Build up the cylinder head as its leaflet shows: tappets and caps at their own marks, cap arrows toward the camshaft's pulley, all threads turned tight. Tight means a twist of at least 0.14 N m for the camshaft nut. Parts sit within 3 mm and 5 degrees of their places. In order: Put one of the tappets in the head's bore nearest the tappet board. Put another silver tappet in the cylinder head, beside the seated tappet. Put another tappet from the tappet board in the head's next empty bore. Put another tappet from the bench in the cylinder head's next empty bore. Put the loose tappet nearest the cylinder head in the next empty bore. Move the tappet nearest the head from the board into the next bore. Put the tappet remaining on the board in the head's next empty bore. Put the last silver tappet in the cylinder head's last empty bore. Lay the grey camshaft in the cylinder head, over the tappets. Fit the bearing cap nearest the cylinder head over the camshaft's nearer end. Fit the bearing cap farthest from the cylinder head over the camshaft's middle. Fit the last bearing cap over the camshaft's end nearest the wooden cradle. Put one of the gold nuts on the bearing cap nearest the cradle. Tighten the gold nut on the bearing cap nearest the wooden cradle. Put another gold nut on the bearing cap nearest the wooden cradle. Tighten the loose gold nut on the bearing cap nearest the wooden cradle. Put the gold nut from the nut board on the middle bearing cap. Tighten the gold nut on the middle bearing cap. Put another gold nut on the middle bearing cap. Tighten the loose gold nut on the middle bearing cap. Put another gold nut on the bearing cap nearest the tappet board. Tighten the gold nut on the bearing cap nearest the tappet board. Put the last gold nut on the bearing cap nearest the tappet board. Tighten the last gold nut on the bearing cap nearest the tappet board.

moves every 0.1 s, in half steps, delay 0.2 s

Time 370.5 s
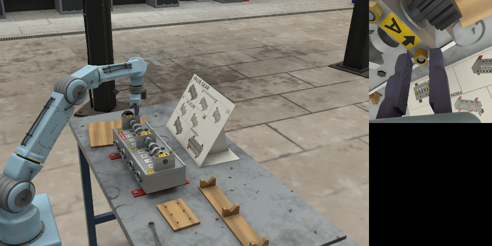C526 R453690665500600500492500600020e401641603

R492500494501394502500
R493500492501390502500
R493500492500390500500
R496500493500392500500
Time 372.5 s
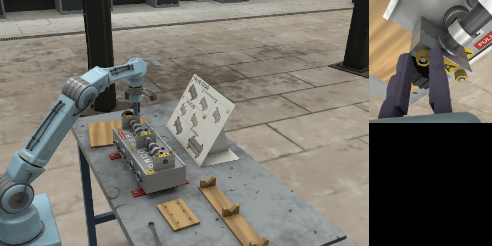C526 R453690661500600500475500403015e411639591

hold
R499500498500514500500
R498500501500532500500
R498500501500558500500
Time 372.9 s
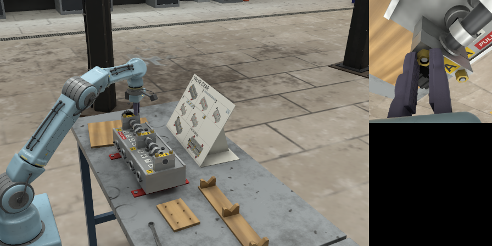C526 R453690661500600500473500404012e411639591

R496500501500584500500
R497500503499600498500
R497500503497602499500
R499500504497604499500
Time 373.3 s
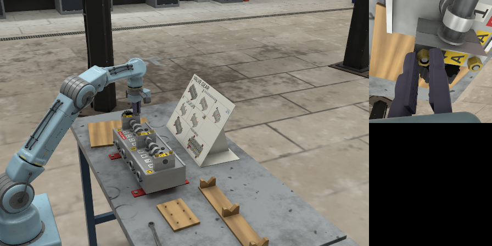C526 R452690661500600500430500428012e410639592

R499500504499602498500
R501500504499602498500
R502500506497608499500
R504500505497608499500
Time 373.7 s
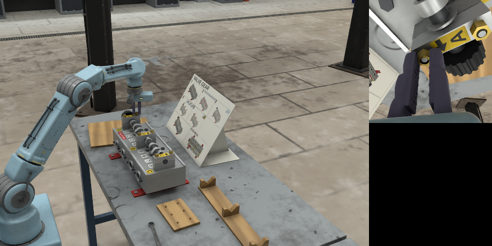C526 R452690662500600501400500498012e406638595

R504500505499606498500
R505500503499608498500
R507500502499608498500
R506500500497608499500
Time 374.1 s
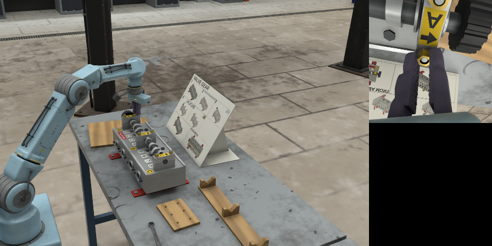C526 R452690664500600500430500571012e403639598

R508498500497610499500
R508498500499610498500
R508498498499608498500
R507498496499610498500
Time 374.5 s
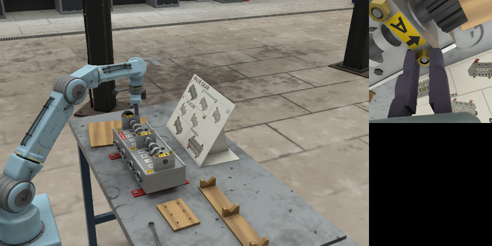C526 R453690664500600500504500600012e401640602

R507498496499610498500
R506498494499610498500
R504498492499606498500
R504498492499608498500
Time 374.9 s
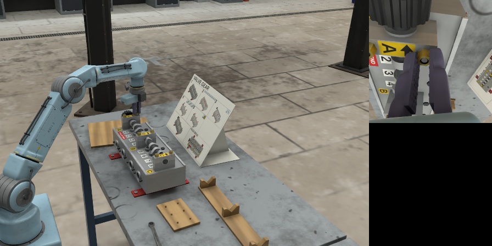C526 R454690664500600500576500565012e398641605

R502498493500608500500
R501498491499610498500
R500498492499608498500
R500498494500594500500
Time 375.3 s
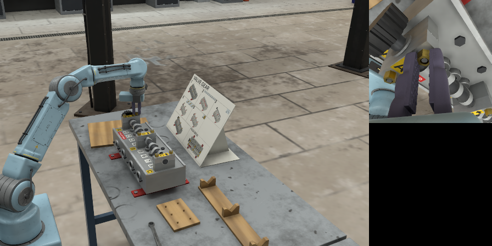C526 R455690662500600500599500488012e395642608

R500498494500570500500
R501498496499542498500
hold
hold
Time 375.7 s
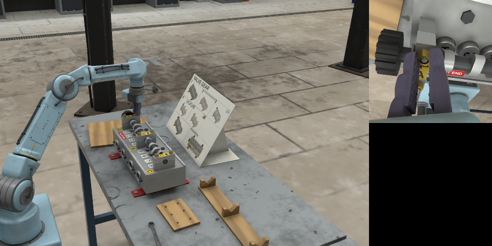C526 R454690662500600501574501433012e391643611

R501498497498500501500
hold
hold
R501498497500498500510
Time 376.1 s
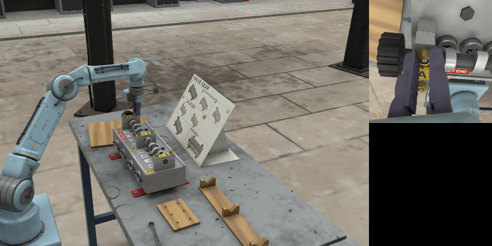C526 R454690662500600500571500429012e390643611

R501498497500498500508
hold
hold
R502500499500492500500
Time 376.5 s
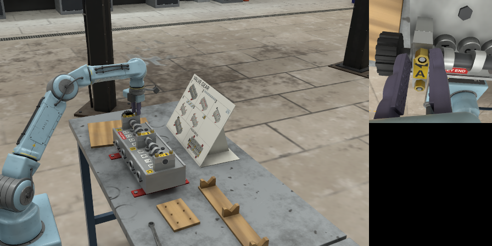C526 R454690661500600500571500429020e391643611

R506500498500476500500
R508500500500450500500
R505500503500420500500
R502500508501398502500
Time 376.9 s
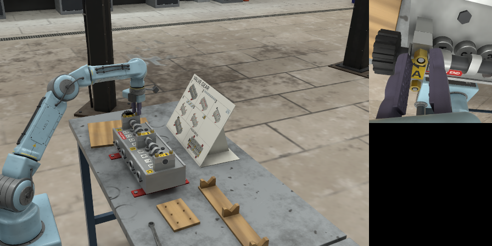C526 R455690661500600500579500439020e391643610

R501500510501392502500
R501502510500392500500
R499500509500394500500
R496500508501390502500
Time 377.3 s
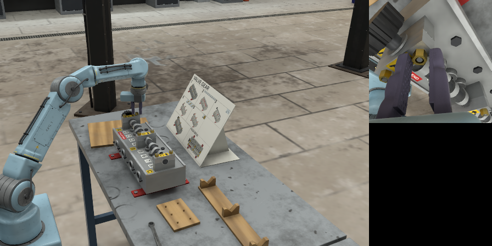C526 R456690663500600500600500510020e396642608

R496500508501392502500
R492500507500394500500
R491500505500392500500
R490500503500390500500
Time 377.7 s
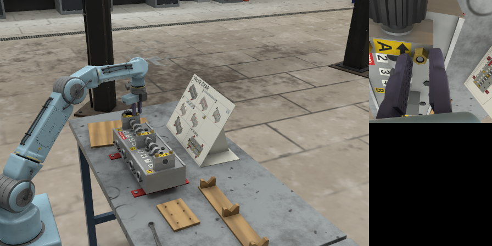C526 R455690664500600500561500579020e399642605

R492500500501392502500
R491500499501394502500
R491500497500390500500
R491500497500392500500
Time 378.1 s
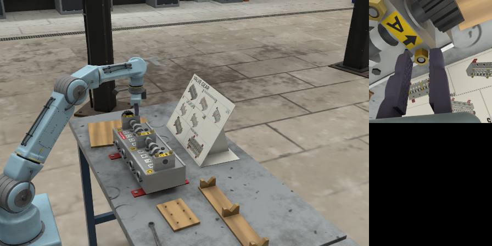C526 R453690665500600500483500599020e401641602

R492500494500392500500
R495500491501392502500
R495500491501394502500
R498500492500392500500
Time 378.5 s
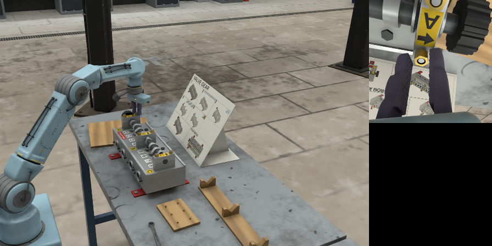C526 R451690664500600500416500555020e403639598

R500500492500396500500
R501500491501398502500
R504500492501396502500
R504500492503398501500
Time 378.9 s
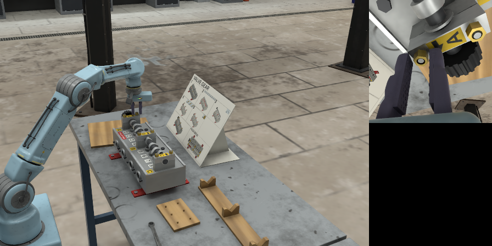C526 R451690662500600500403500477020e406638595

R506500494503398501500
R507500496500402500500
R506502500500426500500
R505500503501452502500
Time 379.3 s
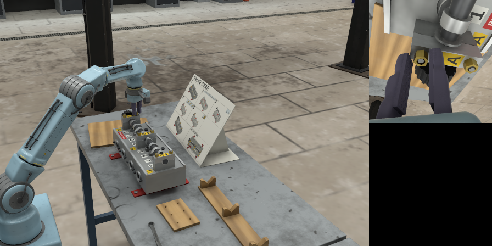C526 R452690660500600500446500416020e409638591

R503500503500478500500
R501500502500494500500
hold
hold
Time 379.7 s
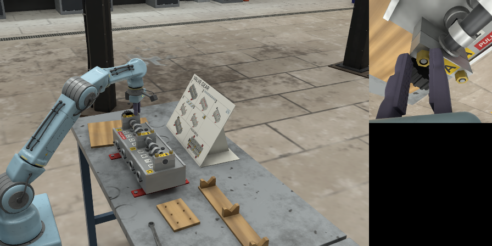C526 R453690661500600500474500403020e411639591

R500500500500500500480
hold
hold
hold
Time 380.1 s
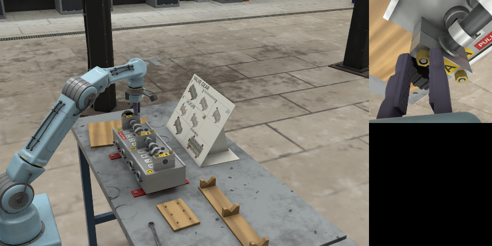C526 R453690661500600500475500403017e411639591

hold
hold
R497500499500504500500
R497500499500520500500
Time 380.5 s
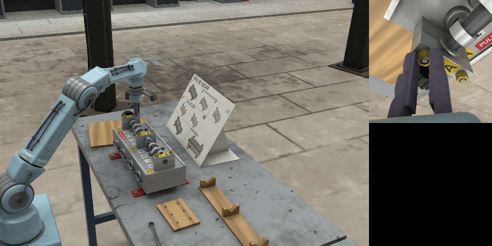C526 R453690661500600500475500403012e412639591

R498500501500540500500
R496500501500570500500
R496500501499592498500
R497500503497602499500
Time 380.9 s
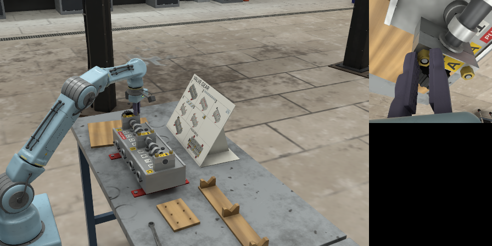C526 R453690661500600500454500411012e411639591

R497500505498604501500
R497500505499602498500
R499500504499602498500
R502500506497606499500
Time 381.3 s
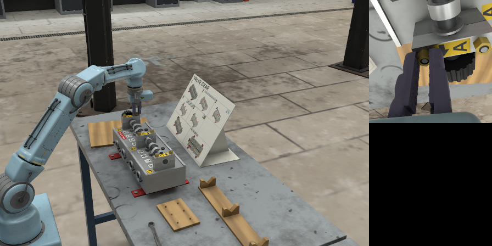C526 R452690662500600500405500468012e408638594

R502500506498606501500
R504500505500608500500
R506500505499608498500
R508500504499606498500
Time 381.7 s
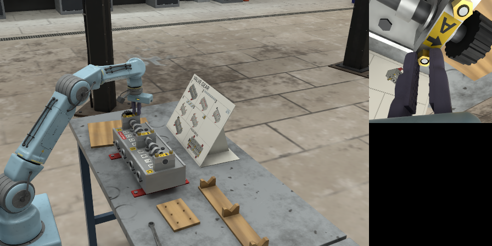C526 R452690663500600500411500546012e404639597

R507500502499608498500
R509500501497610499500
R508500500497610499500
R508500498499608498500
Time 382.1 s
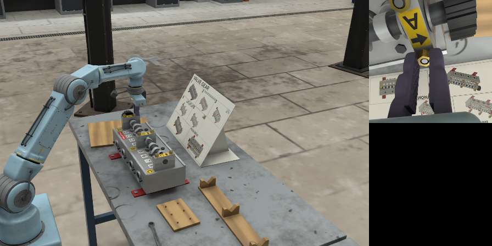C526 R453690664500600500472500596012e402639600

R510500497499610498500
R509498495499610498500
R506498494499610498500
R506498492499608498500
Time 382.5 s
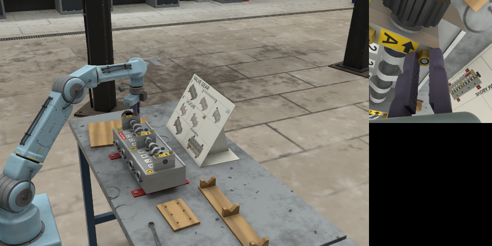C526 R454690664500600500551500586012e399641604

R506498492497610499500
R503498491497610499500
R503498491499610498500
R501498491499608498500
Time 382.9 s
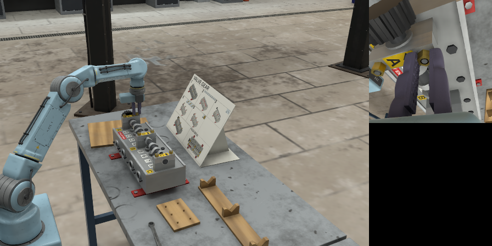C526 R455690663500600500598500521012e396642607

R500498492499608498500
R500498492499586498500
R500498494499558498500
R501498496499530498500
